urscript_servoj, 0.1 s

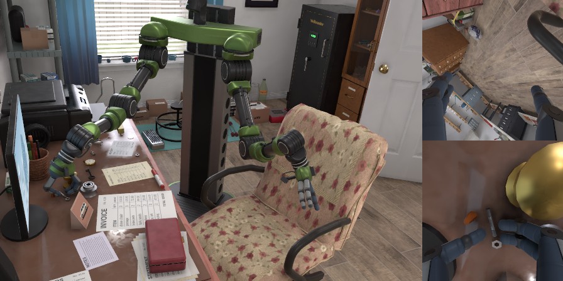R joints -8 62 35 153 62 41, 845 -163 9, 6 -3 -100, -88 47 -7, 19, tips 0 -18 129, 12 17 131, -12 18 130. L joints 41 39 88 -27 -109 -45, 574 709 82, 55 48 -68, -82 19 -54, 126, tips 0 75 145, 12 -74 147, -12 -74 147. Torso joints 407. Camera 1788 780 882, -84 -32 -44, -39 92 6
servoj([-0.1396, 1.0795, 0.6120, 2.6641, 1.0772, 0.7213]) # right
rq_move(217) # right
set_thumb([0.000, -0.018, 0.129]) # right
set_index([0.012, 0.017, 0.131]) # right
set_middle([-0.012, 0.018, 0.130]) # right
servoj([0.7131, 0.6768, 1.5357, -0.4773, -1.9031, -0.7864]) # left
rq_move(0) # left
set_thumb([0.000, 0.075, 0.145]) # left
set_index([0.012, -0.074, 0.147]) # left
set_middle([-0.012, -0.074, 0.147]) # left
set_torso([0.407])

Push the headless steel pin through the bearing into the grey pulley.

servoj([-0.1424, 1.0675, 0.6244, 2.6530, 1.0706, 0.7276]) # right
